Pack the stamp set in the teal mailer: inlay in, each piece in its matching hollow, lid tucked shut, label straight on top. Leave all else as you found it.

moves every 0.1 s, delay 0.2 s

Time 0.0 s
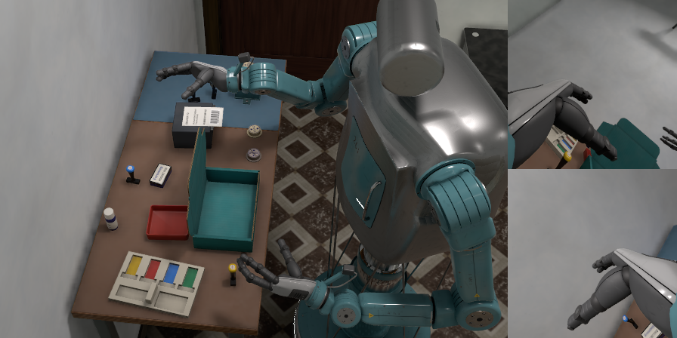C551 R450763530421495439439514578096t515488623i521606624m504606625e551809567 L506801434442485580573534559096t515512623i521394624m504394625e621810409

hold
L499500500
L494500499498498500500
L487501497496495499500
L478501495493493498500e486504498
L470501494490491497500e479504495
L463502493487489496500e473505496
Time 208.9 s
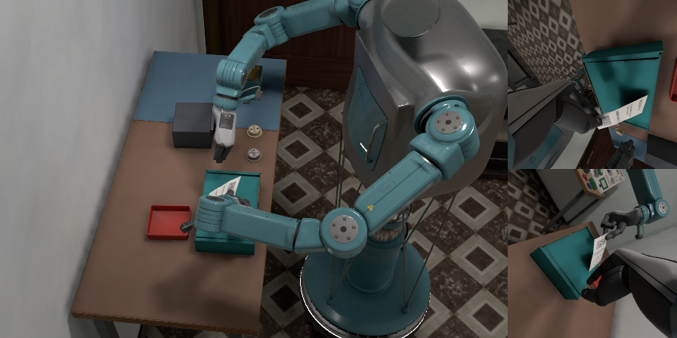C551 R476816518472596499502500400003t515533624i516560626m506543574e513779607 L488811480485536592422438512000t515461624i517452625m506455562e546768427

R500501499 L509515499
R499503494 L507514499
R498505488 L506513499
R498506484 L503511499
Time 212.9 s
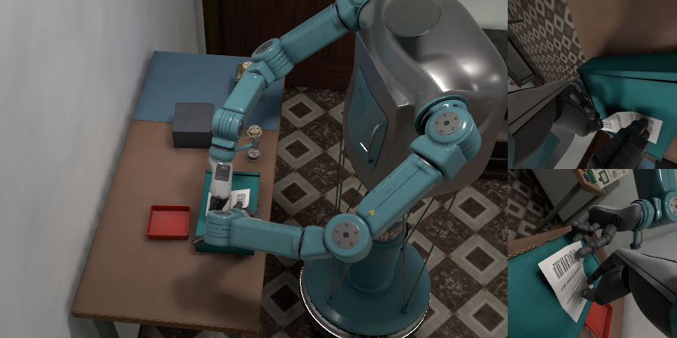C551 R475827485472596499503500400003t516535624i515561626m506543574e512783575 L494823480486537592421440512004t515469624i516445626m506456566e551774425

Ri500501500 L512498486t500498500m500500502
Rt499498500 L511497479i499497500m500500502
L509491472t500498500i499501501
Ri500500499 L509486468i500504501m500500502
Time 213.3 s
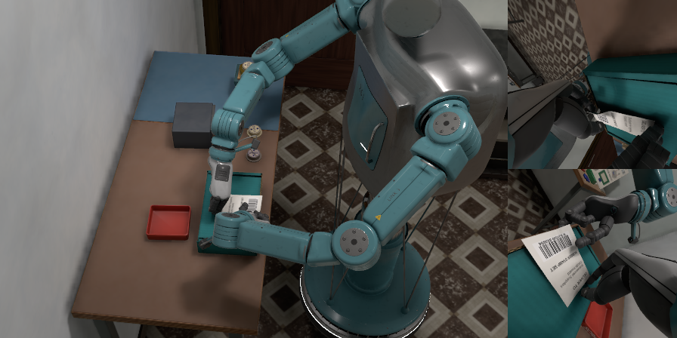C551 R475827485472596499503500400003t516535624i515562626m506543574e512783575 L499822476486538592421440512012t515470624i515429623m506456571e555773419

R500505502 L508481464i500506501m500500502
Rt499498500 L507480465i500506501
Rt500499500 L505483471i500506501m500500502
Rt501504499i501496499m500500499 L503488480i500505500
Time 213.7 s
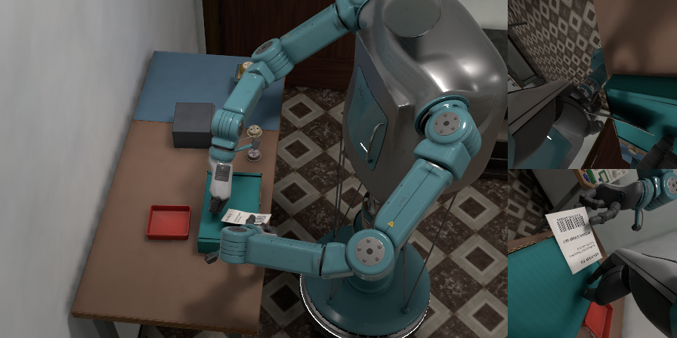C551 R475827485472596499503500400002t515535624i516561625m506543574e512783575 L504816462486538592421440512009t515468624i515432625m507456573e561769411

Rt501510498i501491498m500500497 L501494490i500505500
Rt502512497i502489497
Rt501510497m500500497
Rt500492502i499507503m500500502
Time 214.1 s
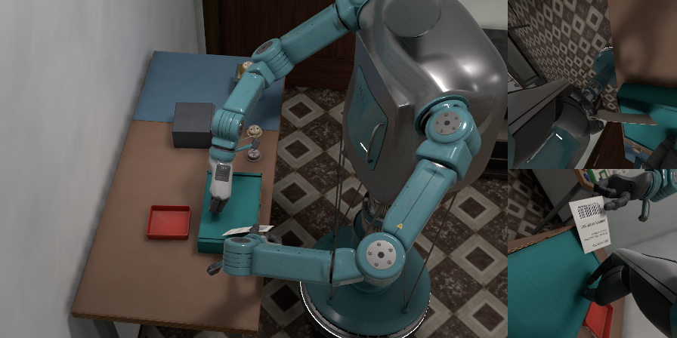C551 R475827485472596499502500400000t515539623i516555623m506544572e512783575 L505811455486537592421440512006t515468624i515439626m507456574e563767409

Rt500490503
Rt500489503i498508503 Li500500499
Rt501491502i499508502m500500501
Ri498507501 L499501501i500499500
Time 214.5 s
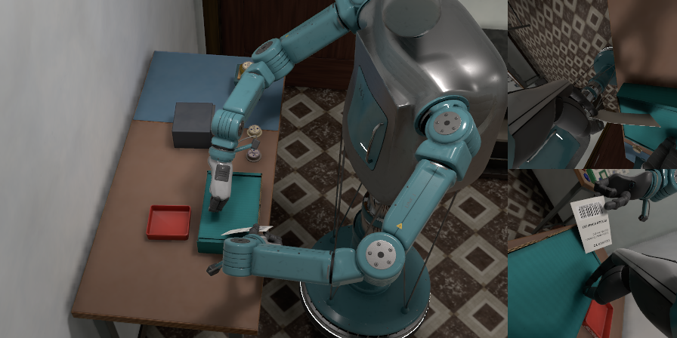C551 R475827485472596499503500400000t514536624i517555624m506543573e512783575 L505811455486537592421440512005t515468624i515440626m507456574e563767409

Rt502493501i499507501
Ri499506501 L500501500i499498500
Ri499505501
hold
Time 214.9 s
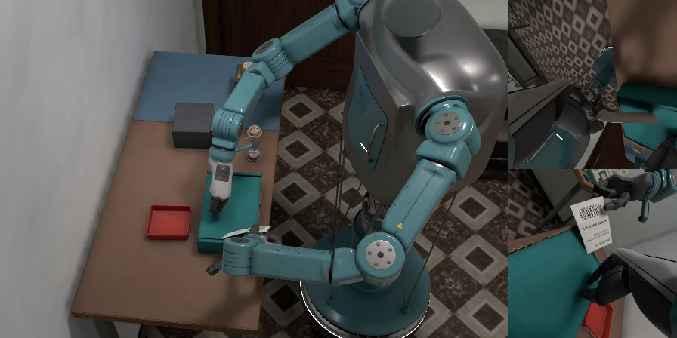C551 R475827485472596499503500400004t514533624i516560625m506543574e512783575 L505812455486537592421440512006t515468624i516439625m507456575e563767409

hold
hold
Rt502496501 Li499499501
Rt502494501i499506501 Lt500499500i499497501
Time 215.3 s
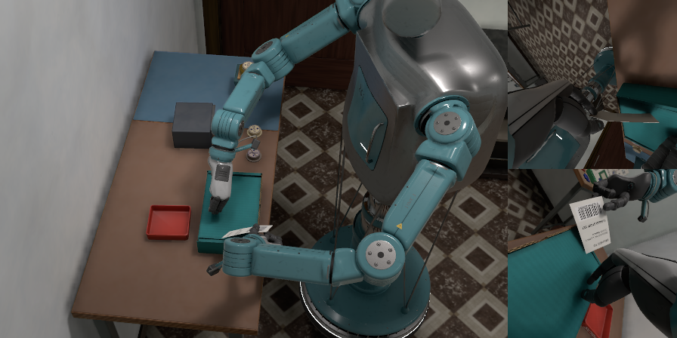C551 R475827485472596499503500400005t515532624i515561625m506544574e512783575 L505812455486537592421440512006t515468624i515438625m507456575e563767409

R500501502i499507501 Lt500495500i500498500
R500495503t502493501i499507501 L499499500
R501489506500499500500 L500497500t500495500
R501484510t500501500i500498500 L500495500t500495500
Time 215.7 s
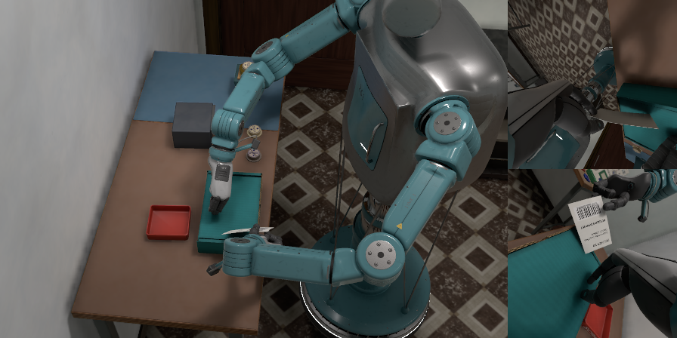C551 R475827485472596499503500400011t516528625i515565626m506544574e512783576 L505812455486537592421440512004t515466624i515436625m507456575e563767409

R501486519t499504499i501496499 L500495500t500496500
R501492529t499505499 L500494500t500495500
R502497535 L500493500t500499499i500501500
R503499537e502498536 L500492500t501496498i501505499m500500498
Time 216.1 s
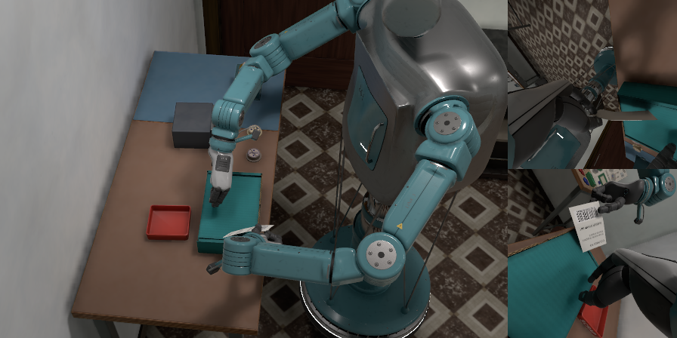C551 R475821491472596499503500400010t516528625i515564626m506543574e511782584 L505810455486537592421440512000t515460625i515436625m507456575e563766409

R502498533 L500490500t500497498m500500497
R501498527 L500488501t500496499i500505499m500500497
R501499517 L497489505500500501500m500500497
L492491512500500502500t500499500m500500497
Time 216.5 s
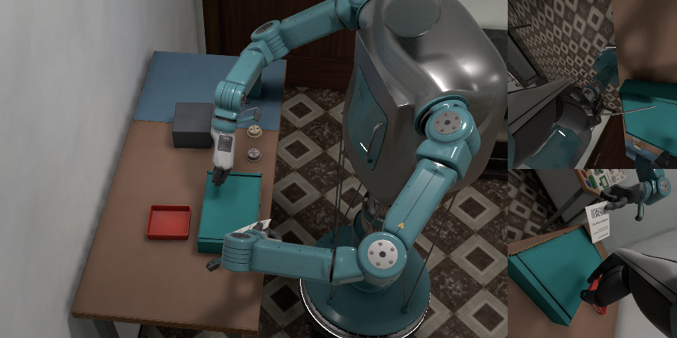C551 R476820506472596499503500400008t516530624i516563625m506543574e512781598 L505806455486538592421440512000t516456623i516440624m507456572e563764408

R500501501 L487495519501500503500t500499500m500500497
L483500524501500505500m500500497
L482502527501500505500t500498499i500502499m500500497
L482503528501500505500m500500497
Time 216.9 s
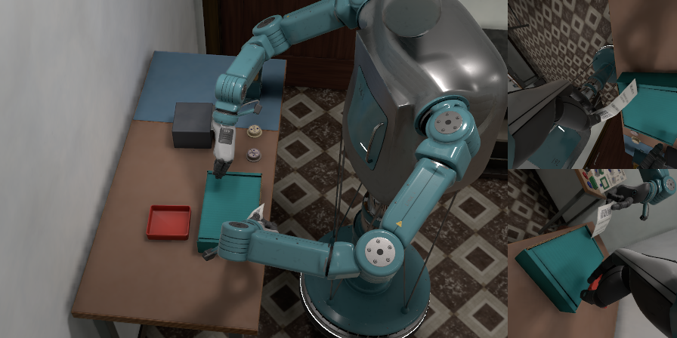C551 R476820509472596499503500400008t516531624i516563625m506543574e512781599 L501803461485536592423437512000t516455623i516442624m507456569e559765411

L482503527500500505500t500498499i500503499
L483503526500500506500m500500498e486500513
L485502524501501505500t500497499
L488502519501500504500m500500498
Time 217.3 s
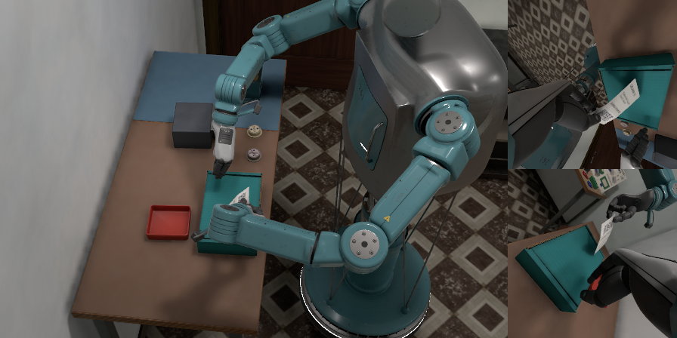C551 R476820509472596499503500400008t516531624i516563625m506543574e512781599 L493804473482535592428431512000t516455623i516442624m507456566e553766417

L492501511
L497500504
Lm500499499
hold
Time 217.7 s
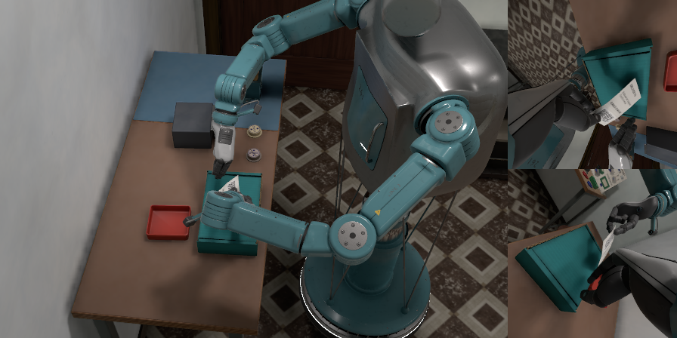C551 R476820509472596499503500400008t516531624i516563625m506543574e512781599 L488804480481533592432428512000t516454623i516442624m507456564e550766421

hold
hold
R499500498500500497500t500502500i500498500 L499502500502505500500
R499500496500500495500t500501500 L498503501503510499500
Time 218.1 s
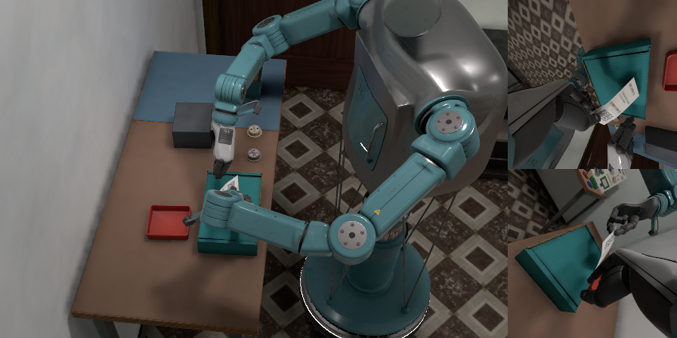C551 R476820509472596499503500400008t516531624i516563625m506543574e512781599 L488804480481533592432428511000t516454623i516442624m507455563e550766421

R498501495500500494500t500506498i500494498m500500498 L497504502504512499500
R498501494500500494500t499500500i499500500m500500501 L497504502504513499500
R498500495500500494500t500504499i500496499m500500499 L497504502504512499500
R499500495500500494500t500507498i501493498m500500497 L497503502504510499500
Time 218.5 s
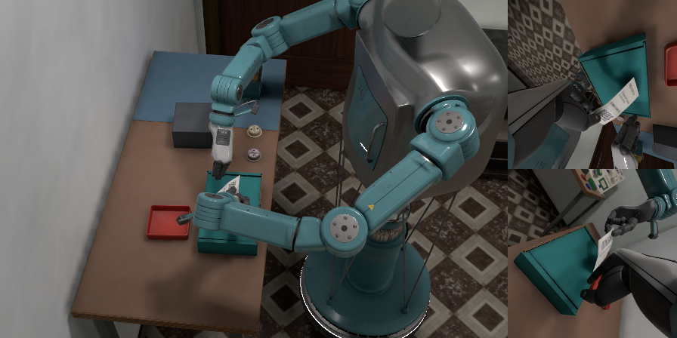C551 R476821507479598499503500400002t516534623i516559624m506543573e511780596 L488805480494529596433428518000t516454623i516442624m507455563e544766428

R499500497500500496500t500499501i500501501m500500501 L499502501502506499500
Rt500499501i500502501m500500502
Rt500503499i500497499m500500499
Rt500498501i500502501m500500501
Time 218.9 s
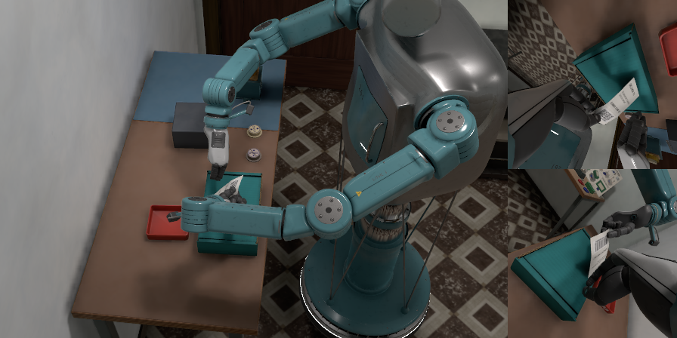C551 R475821506486599499503500400000t515536623i516558625m506543573e510780593 L488806481507524597434428523000t516454623i516442624m507455563e539764435

L499501500
Ri499504501 L500506500500499500500
Rt500499500 L502511500499499500500
L505514500499499500500
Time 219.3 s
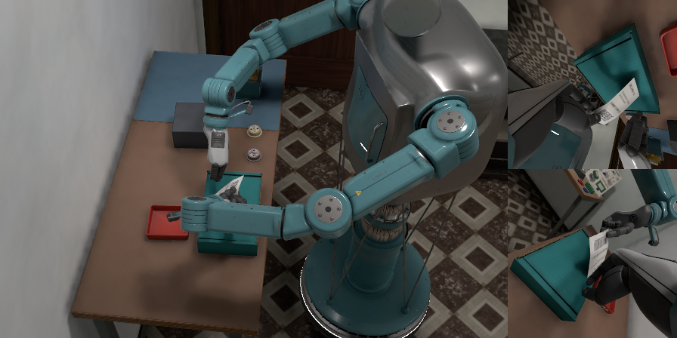C551 R476820505486599499503500400002t515534624i516560626m506543574e510780593 L487807481506524597434428523000t516454623i516442624m507455563e539765435

L507515500
L508514499
L508513499
L507513499
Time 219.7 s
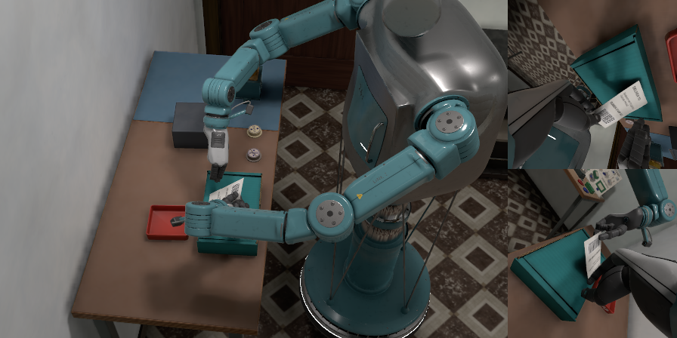C551 R476820505486599499503500400003t515534624i516560625m506543575e510780593 L490813481505525597434428522000t516454623i516442624m507455563e542768433

L506513500
L504511500
L503510500
L502509500
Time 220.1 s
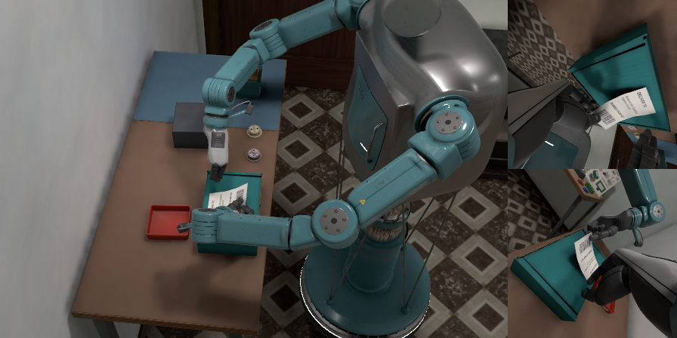C551 R476820505486599499503500400003t515534624i516560625m506543575e510780593 L493818481505525597434428522000t516454623i516442624m507455563e544771432

L501507500
L500506500
L500506500
hold
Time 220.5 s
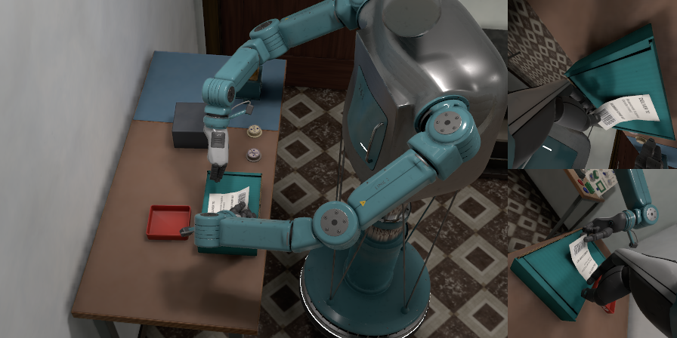C551 R476820505486599499503500400003t515534624i516560625m506543575e510780593 L493822480505525597434428522000t516454623i516442624m507455563e544773433

L500501500
hold
hold
R500502493t500498500i500502500
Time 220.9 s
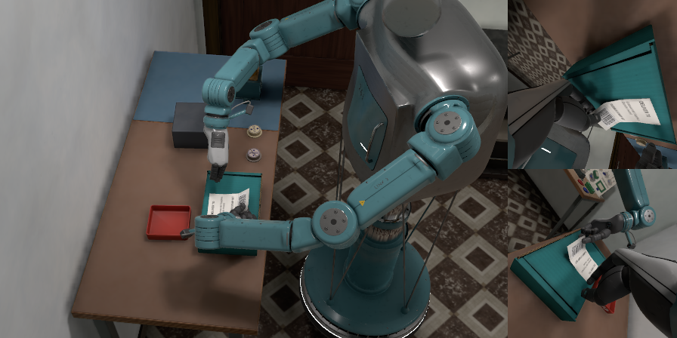C551 R476820505486599499503500400003t515534624i516560625m506543575e510780593 L493823480505525597434428522000t516454623i516442624m507455563e544773434

R500504485
R500505479
R500505476
R500506476
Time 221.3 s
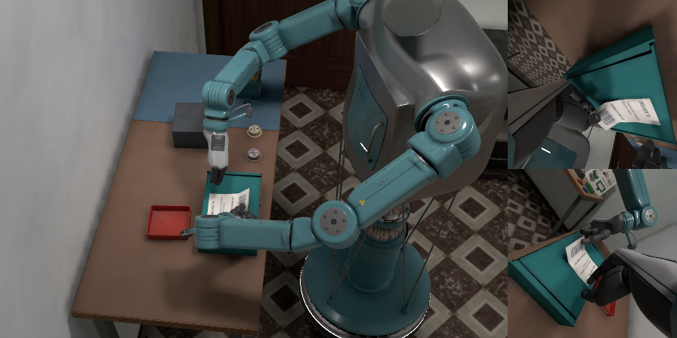C551 R476822501486599499503500400005t515532624i516561625m506543575e510780588 L493823480505525597434428522000t516454623i516442624m507455563e544773433

R500506478
R500507485
R500508492
R500509498
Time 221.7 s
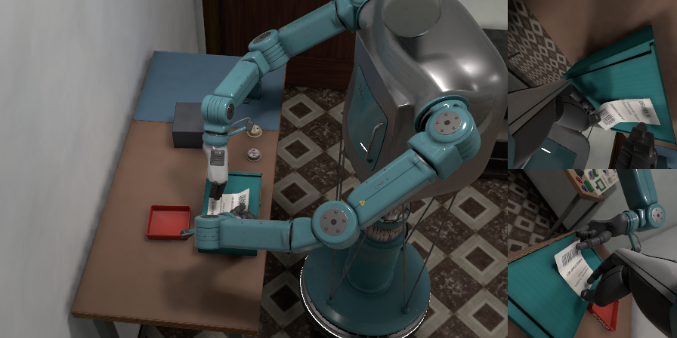C551 R476824492486599499504500400006t515532624i516562625m506543575e510780579 L493823480505525597434428522000t516454623i516442624m507455563e544773434

R500508499
R500507500
R500509501
R500509501i499502501
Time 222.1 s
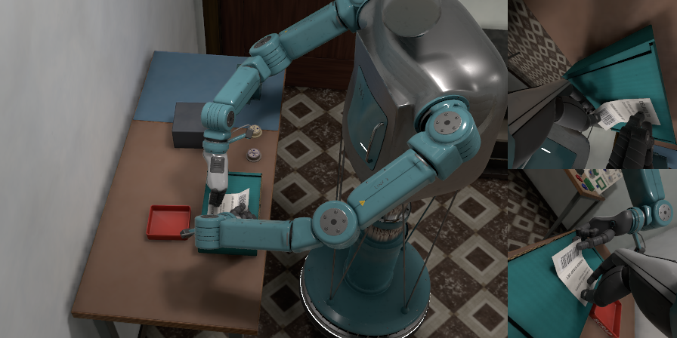C551 R476827490486599499503499400005t515531624i516560625m506543575e511781578 L493823480505525597434428522000t516454623i516442624m507455563e544773434

R500508501
R499503501i499503501
R499498500
R499495491i499504501
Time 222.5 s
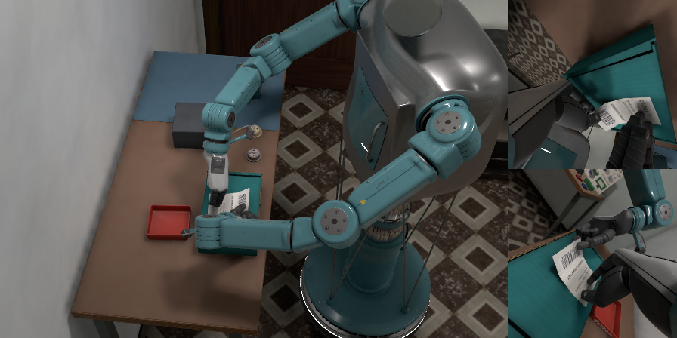C551 R476827490485599499503500400005t514531624i516560625m506543575e511781578 L494823480505525597434428522000t516454623i516442624m507455563e544773434

R499495481
R500500483i500500499
R500506492i500499499
R499507498
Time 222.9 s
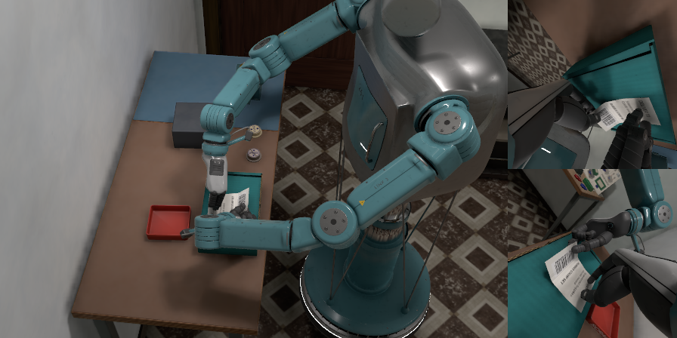C551 R476826485486599499504500400007t515531624i515564626m506543575e511780573 L493823480505525597434428522000t516454623i516442624m507455563e544773433

R500507499
R500508500
R500509501
Rt500502500
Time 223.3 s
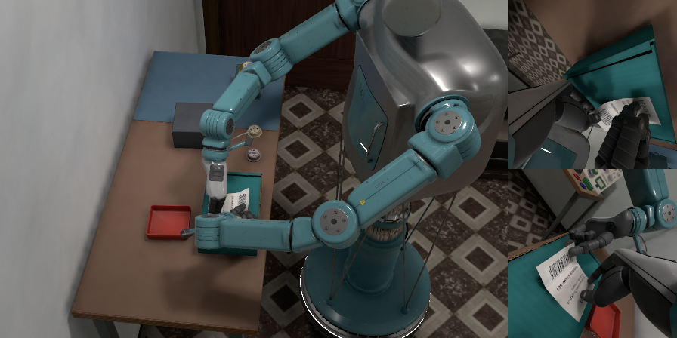C551 R475827484485599499503500400007t515530624i515562625m506543575e511780572 L494823480505525597434428523000t516454623i516442624m507455563e544773434

Rt500504499i500497499m500500499
Rt501509498i501493498m500500497
Rt502514496i502489496
Rm500500497
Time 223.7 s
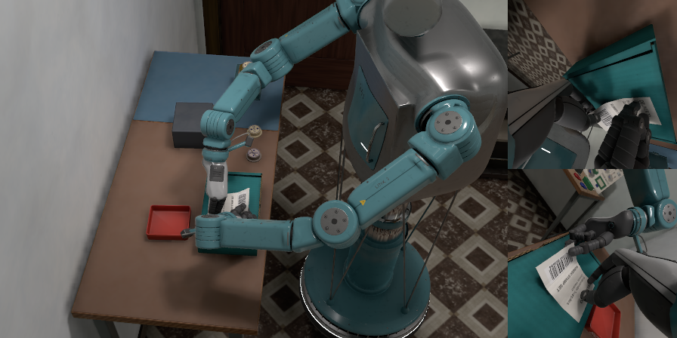C551 R476827484485599499503500400006t515531624i516561625m506543574e511780572 L494823480505525597434428523000t516454623i516442624m507455563e544773434

Ri501495499m500500497
Rt501505499m500500497
Rt500491503i498510504m500500502
Rt500490503i498510503m500500505 Lt500498500
